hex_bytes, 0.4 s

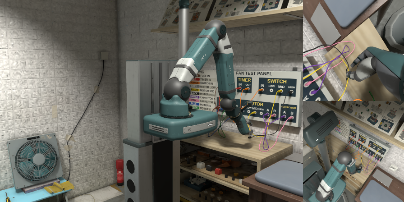R 529 344 1425, 67 21 71, 4 95 -31, 9, tips 15 30 124, 15 64 126, 6 44 75. Base. Camera 457, 0 14 99, 100 1 0

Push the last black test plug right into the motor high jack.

8669C68B27E785C852E79800800800800800800800800800800800800
